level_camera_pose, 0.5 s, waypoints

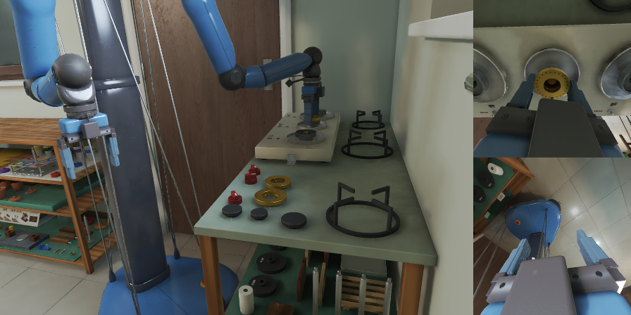R -361 255 749, 0 100 0, -73 0 -68, 94. L 275 290 1289, 0 100 0, -52 -1 -86, 65. Base. Camera 384, -2 32 95, 100 7 0
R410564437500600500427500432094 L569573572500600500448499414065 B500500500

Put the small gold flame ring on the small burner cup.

L569574572500600500448500414075
